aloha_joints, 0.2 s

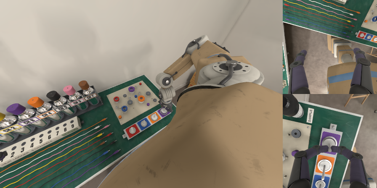R joints 74 69 -124 127 -66 -39 -25, 166 -449 56, -3 -24 -97, -99 13 0, 3, tips 0 -11 129, 0 9 130. L joints 141 25 -98 115 -84 47 -91, 294 183 448, 0 0 -100, 0 -100 0, 126, tips 0 75 146, 0 -74 147. Torso joints 557. Base. Head -49 51. Camera 67 -60 665, 41 -48 -77, -76 -65 0
[2.468, 0.440, -1.710, 1.999, -1.461, 0.829, -1.593, 1.00, 0.000, 0.075, 0.146, 0.000, -0.074, 0.147, 1.299, 1.208, -2.156, 2.219, -1.147, -0.688, -0.445, 0.02, 0.000, -0.011, 0.129, 0.000, 0.009, 0.130, 0.557, 0.000, 0.000, 0.000, -0.861, 0.883]

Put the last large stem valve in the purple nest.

[2.468, 0.440, -1.710, 1.998, -1.461, 0.828, -1.593, 1.00, 0.000, 0.075, 0.146, 0.000, -0.074, 0.147, 1.293, 1.207, -2.156, 2.214, -1.138, -0.692, -0.452, 0.00, 0.000, -0.005, 0.126, 0.000, 0.001, 0.126, 0.557, 0.000, 0.000, 0.000, -0.860, 0.882]
